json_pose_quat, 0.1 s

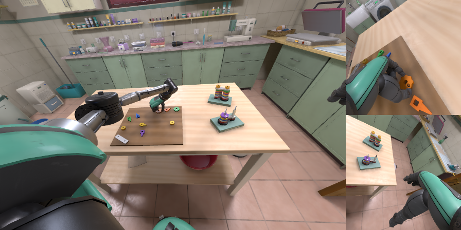R 417 -107 1144, 0 0 -100, 100 0 0, 96, tips 15 -12 123, 21 106 124, 4 106 125, -13 107 122, -28 104 102. L 558 497 823, 13 8 -99, 52 -86 0, 20, tips 15 -21 124, 15 -70 126, 6 -43 69, -9 -40 61, -21 -40 55. Base. Head 34 34. Camera 133 50 1293, 60 46 -65, 56 -83 -8
{"right": {"position": [0.417, -0.107, 1.144], "rotation": [0.001, -0.707, -0.707, -0.001], "gripper": 0.096, "thumb": [0.015, -0.012, 0.123], "index": [0.021, 0.106, 0.124], "middle": [0.004, 0.106, 0.125], "ring": [-0.013, 0.107, 0.122], "little": [-0.028, 0.104, 0.102]}, "left": {"position": [0.558, 0.497, 0.823], "rotation": [0.020, -0.961, -0.268, -0.074], "gripper": 0.020, "thumb": [0.015, -0.021, 0.124], "index": [0.015, -0.070, 0.126], "middle": [0.006, -0.043, 0.069], "ring": [-0.009, -0.040, 0.061], "little": [-0.021, -0.040, 0.055]}, "base": [0.000, 0.000, 0.000], "head": [0.597, 0.601]}

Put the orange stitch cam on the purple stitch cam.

{"left": {"position": [0.558, 0.497, 0.824], "gripper": 0.006, "thumb": [0.015, -0.029, 0.123], "index": [0.016, -0.063, 0.125], "middle": [0.006, -0.043, 0.067], "ring": [-0.009, -0.040, 0.060], "little": [-0.020, -0.040, 0.055]}}
